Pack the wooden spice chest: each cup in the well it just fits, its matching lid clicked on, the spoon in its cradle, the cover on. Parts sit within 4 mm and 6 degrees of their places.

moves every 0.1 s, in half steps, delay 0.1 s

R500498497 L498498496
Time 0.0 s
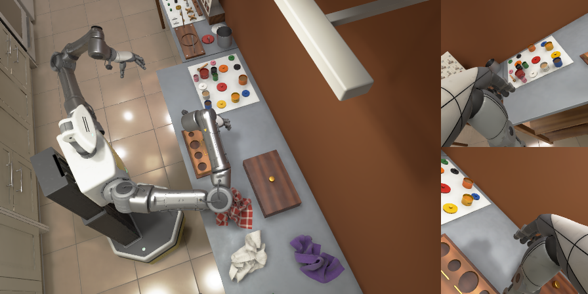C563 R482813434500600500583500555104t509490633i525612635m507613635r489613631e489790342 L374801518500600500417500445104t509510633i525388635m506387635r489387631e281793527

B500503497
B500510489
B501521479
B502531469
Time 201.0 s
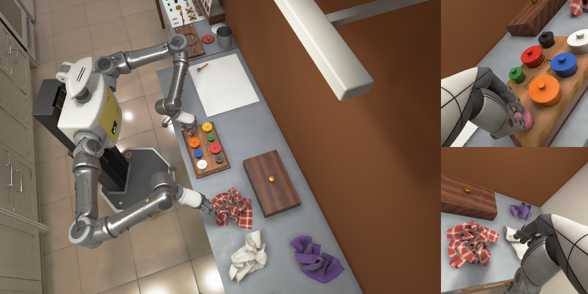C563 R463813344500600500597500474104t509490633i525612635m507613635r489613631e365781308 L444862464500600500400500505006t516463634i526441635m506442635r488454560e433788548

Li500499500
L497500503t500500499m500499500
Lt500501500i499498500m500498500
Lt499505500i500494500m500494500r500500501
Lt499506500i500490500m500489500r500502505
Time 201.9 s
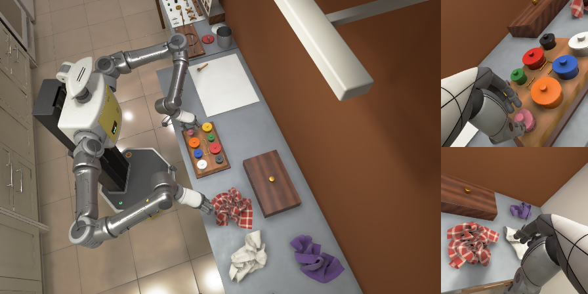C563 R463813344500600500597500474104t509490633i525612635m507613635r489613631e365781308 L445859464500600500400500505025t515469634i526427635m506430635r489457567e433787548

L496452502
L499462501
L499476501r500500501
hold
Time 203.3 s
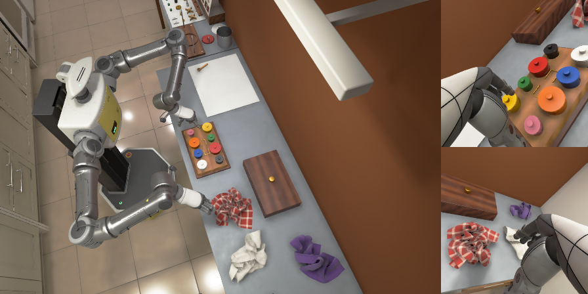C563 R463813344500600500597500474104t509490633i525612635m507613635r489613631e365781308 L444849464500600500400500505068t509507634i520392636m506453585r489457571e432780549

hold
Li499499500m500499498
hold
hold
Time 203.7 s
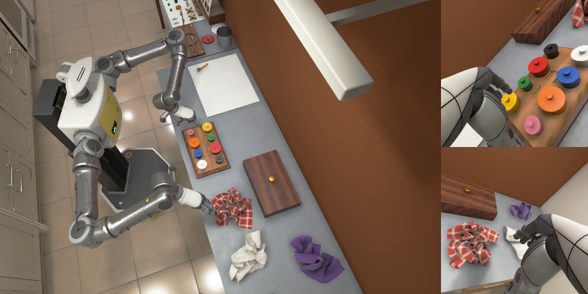C563 R463813344500600500597500474104t509490633i525612635m507613635r489613631e365781308 L444850464500600500400500505074t509510633i517387634m507453580r489457571e432780549

hold
L499498518500492500500t501494501i500503501
L502498537500482500500t502491501i500506501
L503498554500472500500t502488501i500509501
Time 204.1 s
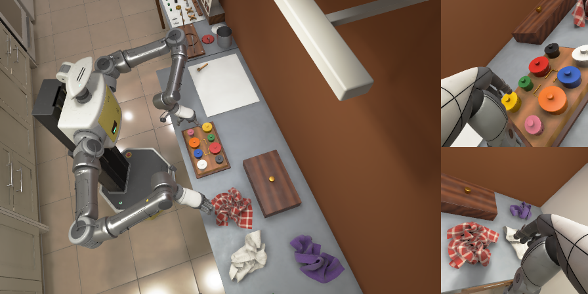C563 R463813344500600500597500474104t509490633i525612635m507613635r489613631e365781308 L445849465500600500400500503073t509509633i516388634m507453580r489457571e432780550

L506498565500466500500t502489500i500510500
L506498570500464500500t502489500i500510500
L505498572500464500500t502489500i500510500
L505498572501462499500t502489500i500511500
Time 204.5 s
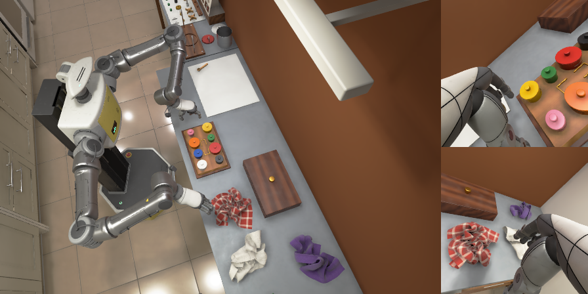C563 R463813344500600500597500474104t509490633i525612635m507613635r489613631e365781308 L446849478500600499402500479052t511495634i516400635m507453580r489457571e429779558

L505498572503462500500t502489500i500511500
L505500572501462501500t502490500i500511500
L505500572500462500500t502491500i500511500
L505498572501464499500t501493500i500511500e479492532
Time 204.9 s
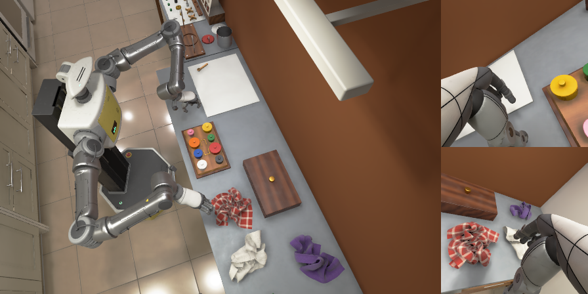C563 R463813344500600500597500474104t509490633i525612635m507613635r489613631e365781308 L447849494500600499412499452032t513482634i516414635m507453580r489457571e424780566

L505498572503464500500t501494500i500511500e479474527
L506498570501462501500t501493500i500507500e477476528
L508498572500462500500t501493500i500505500
L506498573500462500500t500498500i499504500e475494531
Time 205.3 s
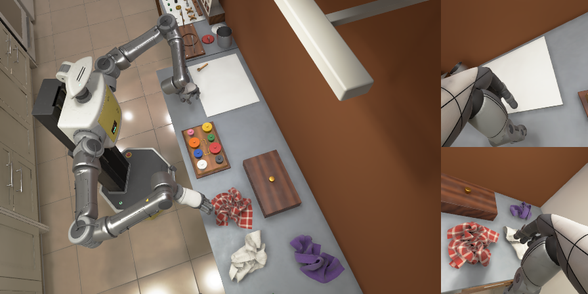C563 R463813344500600500597500474104t509490633i525612635m507613635r489613631e365781308 L448849507500600500426500432019t514474634i517425636m507453580r489457571e419776573

L505498572503464500500t500497500e478480521
L505498572503464500500t500497499i500505499m500500499e477482522
L506498570500462500500t500500501i500501500m500501500e474496528
L506498570500462500500t500499500m500500501e476502527
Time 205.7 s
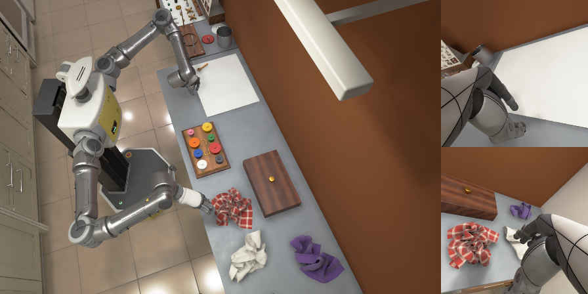C563 R463813344500600500597500474104t509490633i525612635m507613635r489613631e365781308 L450849525500600500452500412011t515469634i516430636m507453580r489457571e412773580

L505500572501464501500m500500501
L505500572501464501500t500499500
L505500572501464499500
L505498572501462499500
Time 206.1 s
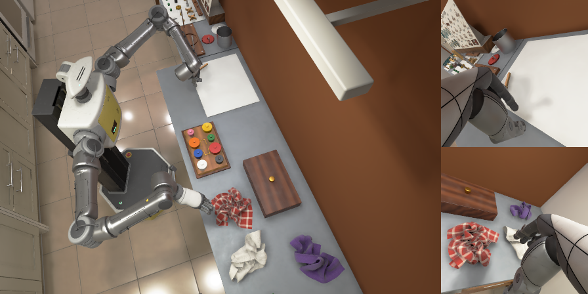C563 R463813344500600500597500474104t509490633i525612635m507613635r489613631e365781308 L452849538500600500475500403010t515468634i516430636m507453581r489457571e406773586

L505498572500462500500
L506500570500464500500
L506500570501464499500
L505500569501462499500
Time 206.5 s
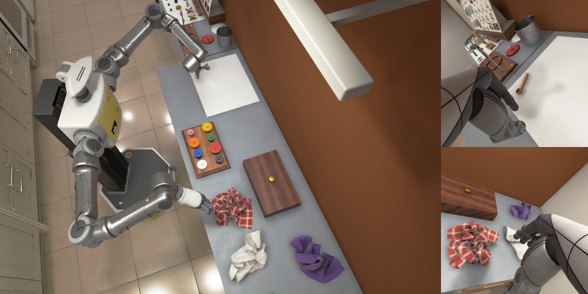C563 R463813344500600500597500474104t509490633i525612635m507613635r489613631e365781308 L453849556500600499507499400010t515468634i516430636m507453581r489457571e401774591

L503498571500464500500
L505498572500464500500
L505498572500462500500
L506500568503464500500
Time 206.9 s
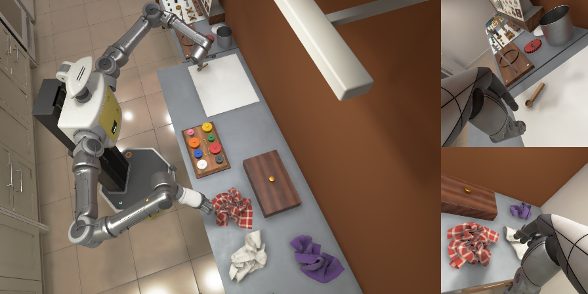C563 R463813344500600500597500474104t509490633i525612635m507613635r489613631e365781308 L455849572500600499535499406010t515468634i516430636m507453581r489457571e397775595

L506502565503464500500
L503510559501464499500
L502520551501468499500
L502534540501478499500
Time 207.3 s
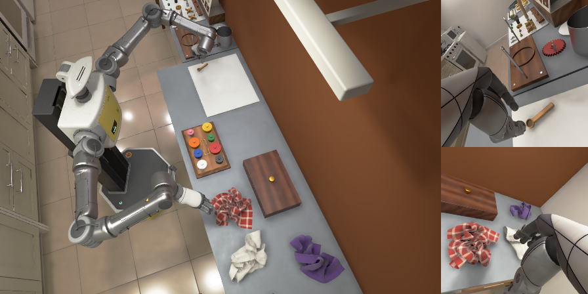C563 R463813344500600500597500474104t509490633i525612635m507613635r489613631e365781308 L456850586500600500560500420010t515468634i516430636m507453581r489457571e395778596

L501548531500490500500e513522495
L499550518500496500500e514520494
L499544507
L499524501
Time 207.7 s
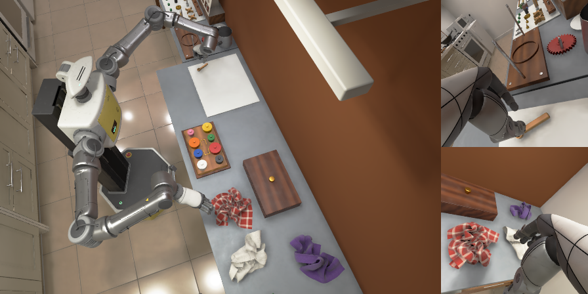C563 R463813345500600500597500474104t509490633i525612635m507613635r489613631e365781308 L457860593499600500568500427010t515468634i516430636m507453581r489457571e397782596

L497506500
hold
hold
hold
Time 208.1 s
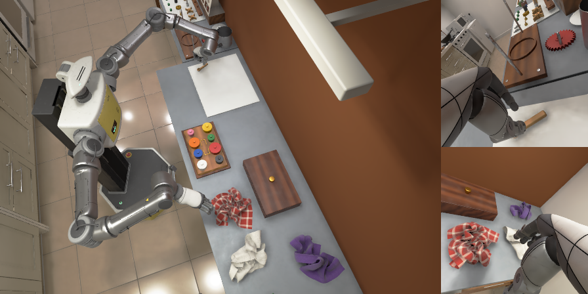C563 R463813344500600500597500474104t509490633i525612635m507613635r489613631e365781308 L457864593500600500568500427010t515468634i516430636m507453581r489457571e398783596

hold
L499498499
hold
L497498497
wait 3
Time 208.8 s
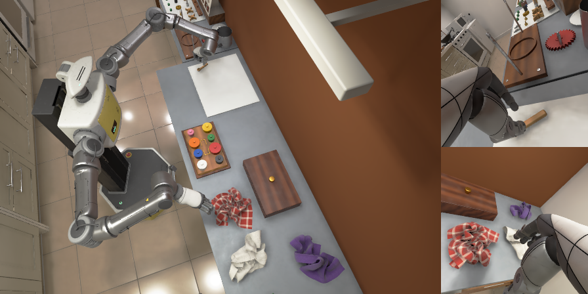C563 R463813344500600500597500474104t509490633i525612635m507613635r489613631e365781308 L457863593500600500568500427010t515468634i516430636m507453581r489457571e398783595

L500514500
L501528499
L499536499
L497536500
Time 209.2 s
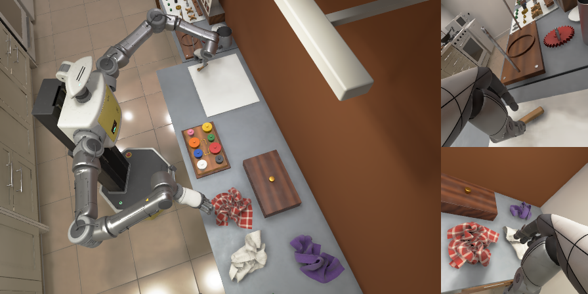C563 R463813344500600500597500474104t509490633i525612635m507613635r489613631e365781308 L457868592500600500568500427010t515468634i516430636m507453581r489457571e399785595

L497530500
L497518500
L497508500
hold
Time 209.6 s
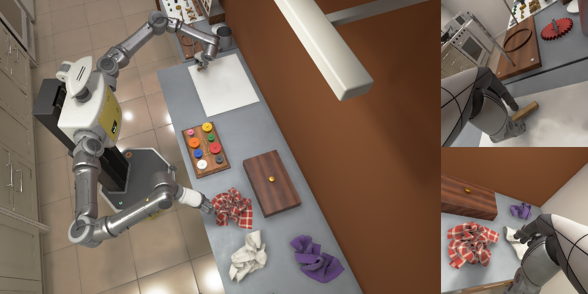C563 R463813345500600500597500474104t509490633i525612635m507613635r489613631e365781308 L457873592500600500568500427010t515468634i516431636m507453581r489457571e400788594

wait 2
Lt501496500i501504500
Lt501495500i501506500
Lt501495500
Lt501495500i501508499
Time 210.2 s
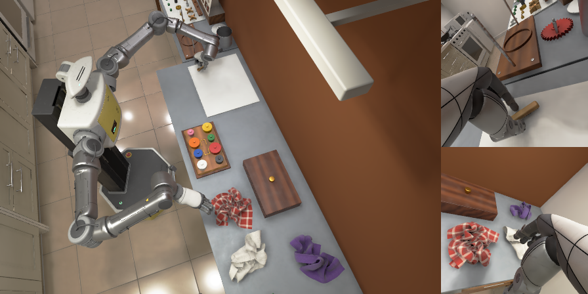C563 R463813344500600500597500474104t509490633i525612635m507613635r489613631e365781308 L457873592500600500568500427007t516465634i517431636m507453581r489457571e400788594

Lt501496500i501508499
Lt501496500i501508499
Lt500500499i500502499
Lt500496498i501507497m500500498r500500499
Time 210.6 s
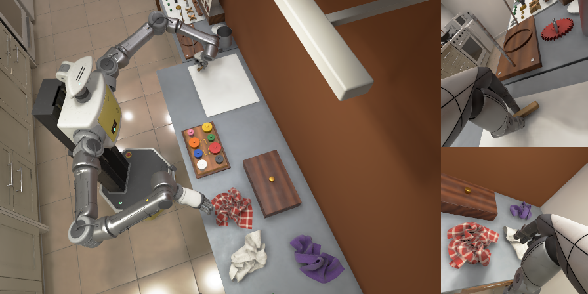C563 R463813344500600500597500474104t509490633i525612635m507613635r489613631e365781308 L457873592500600500568501427000t517461635i517436636m507453581r489457571e400788594

Lt501492497i502510496m500500496r500500497
Lt501491497
L499488501t501491498i501508498m500500496r500500497
L499464501t501492498m500500497r500500497
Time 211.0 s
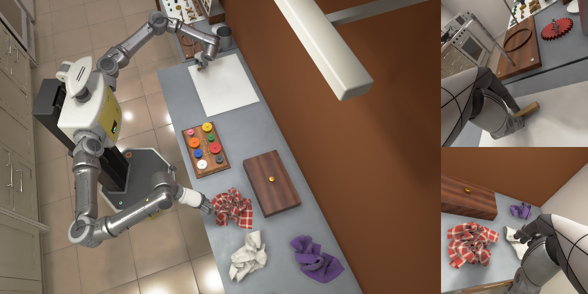C563 R463813344500600500597500474104t509490633i525612635m507613635r489613631e365781308 L457874592500600500568500427000t517461634i518438635m507453577r489457569e400789594

L498434493t501492498m500500497r500500497
L499412480t500492498m500500497r500500497
L498420455500494500500e509458487
L499450421500480500500t500492497m500500497r500499497e537462466
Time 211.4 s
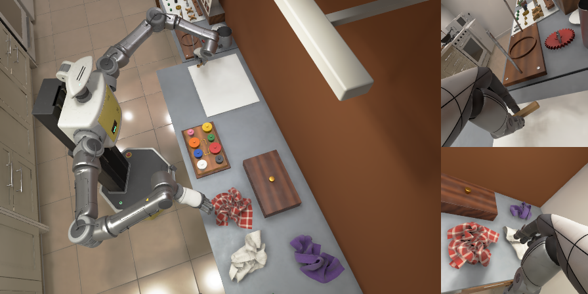C563 R463813345500600500597500474104t509490633i525612635m507613635r489613631e365781308 L457861591500600500568500427000t517461634i517438636m507453574r489457565e398783595

L504476398500474500500e553468451
L506492389499474501500t500492497m500500497r500499497e558472442
L505498388499474501500e555482442
L502498391499474501500t500492498m500499497r500499498
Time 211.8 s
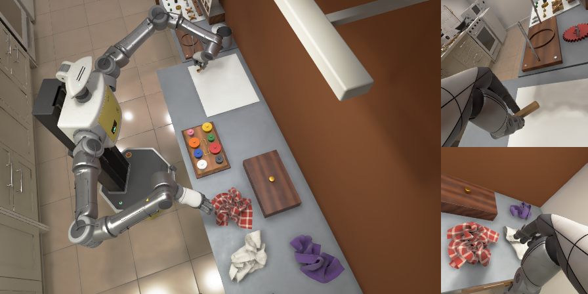C563 R464813344500600500597500474104t509490633i525612635m507613635r489613631e365781308 L458854570501600500579500439000t517461634i517438636m507453571r489456562e406774587

L502498391499474501500e551504444
L503500389499474501500e551500438
L503500387497474500500t500492498r500498499e547506440
L502500388497474500500
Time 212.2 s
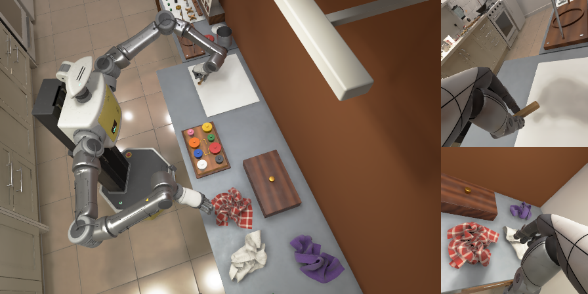C563 R463813344500600500597500474104t509490633i525612635m507613635r489613631e365781308 L459854546500600501589500455000t517461634i517438636m507452568r489455560e417773575

L502502391500474500500
L503502389499474499500
L503502389497476500500
L502500391497476500500
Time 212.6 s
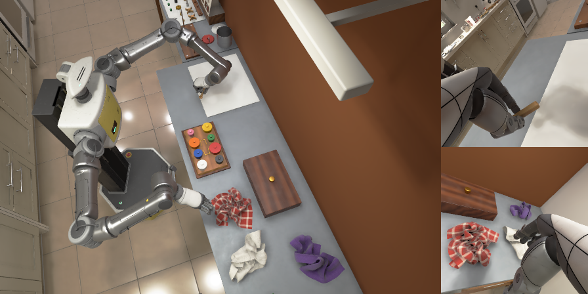C563 R463813344500600500597500474104t509490633i525612635m507613635r489613631e365781308 L461854522500600501596500473000t517461634i517438636m507452568r489453560e425776563

L500500390497474500500
L502500388497474500500e528518434
L502502388499474499500e526518429
L503502389499474499500e525520425
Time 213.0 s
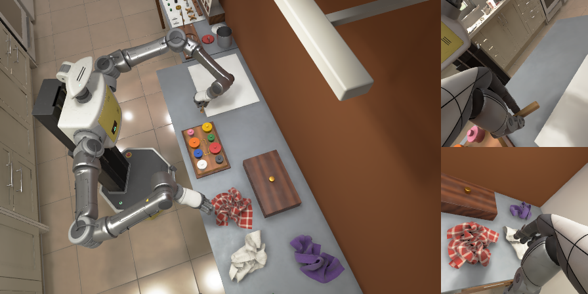C563 R463813344500600500597500474104t509490633i525612635m507613635r489613631e365781308 L462854498499600501600501491000t517461634i517438636m507452568r489453560e432780550

L502500391499474499500
L502500391499474499500
L502500391497476497500
L502500388496476499500
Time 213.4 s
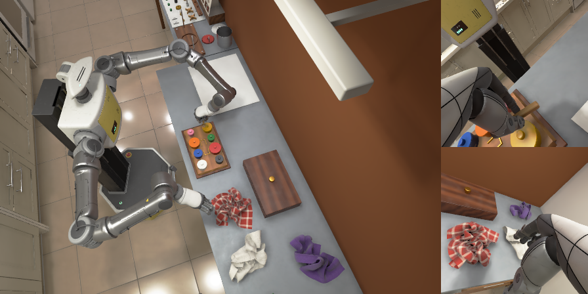C563 R463813344500600500597500474104t509490633i525612635m507613635r489613631e365781308 L463854474499600501599500511000t517461634i517438636m507452568r489453560e437784534

L502502391497474500500
L502508397499474499500t500492497
L500518419497478497500t500492497
L498530452t500492497
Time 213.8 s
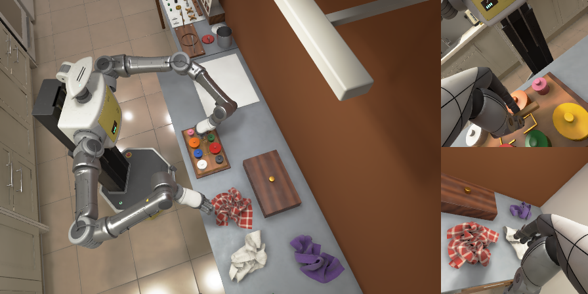C563 R463813344500600500597500474104t509490633i525612635m507613635r489613631e365781308 L464855450499600501596500529000t517461634i517438636m507452568r489453560e438788517

L498530479499496499500t500492498
L497516494t500492498
Lt500492498
Lt500492497
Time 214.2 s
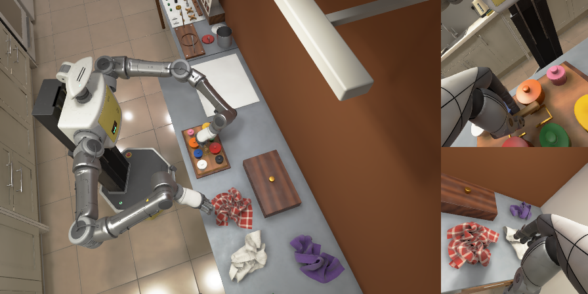C563 R463813344500600500597500474104t509490633i525612635m507613635r489613631e365781308 L464860443499600501594500534000t517461634i517438636m507452568r489453560e438793512

L499498501499500499500t500492497
L500508503t500492498
L499524504497500500500t500492498
L499532504t500492498
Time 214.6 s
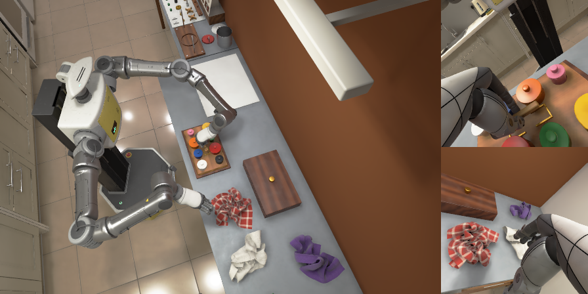C563 R463813344500600500597500474104t509490633i525612635m507613635r489613631e365781308 L465860443500600500594500534000t517461634i517438636m507452568r489453560e438793512

L499530504t500492497
L499524501t500492497
L497518500t500492498
L496510502t500492498
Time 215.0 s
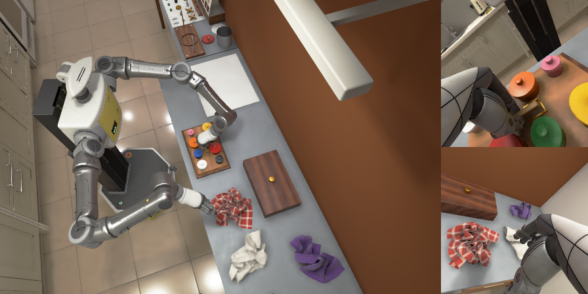C563 R463813344500600500597500474104t509490633i525612635m507613635r489613631e365781308 L465868443500600499594501534000t517461634i517438636m507452568r489453560e438798512

Lt500492498
Lt500492497
Lt500492497
Lt500492497
